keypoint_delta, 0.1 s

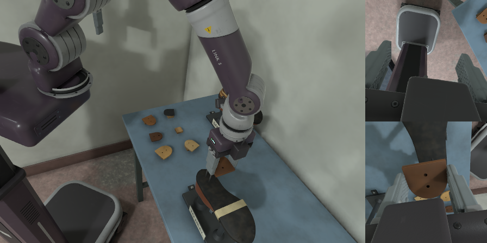R 145 483 360, 0 100 1, -91 0 -41, 56. L -305 358 825, 0 100 0, 93 0 -36, 94. Base. Camera 730, 6 69 72, 100 -9 0

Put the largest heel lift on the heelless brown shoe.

R498503502489499495509499504 L500500500 B500500500
